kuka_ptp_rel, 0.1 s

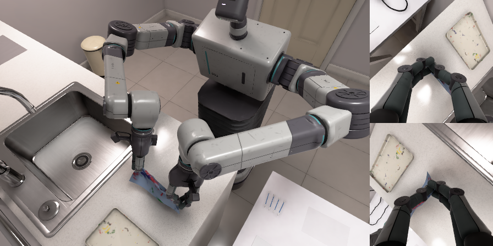R joints 129 14 -100 66 -85 84 8, 710 -9 107, 35 -3 -94, -69 -69 -23, 0, tips 0 -6 145, 12 1 147, -12 6 147. L joints 139 33 -116 78 -76 75 -4, 720 168 107, 36 2 -93, 67 -70 25, 0, tips 0 3 146, 12 -2 147, -12 -6 147. Torso joints 137. Camera 870 324 760, -47 -38 -80, -59 81 -4

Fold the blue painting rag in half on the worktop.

; hold
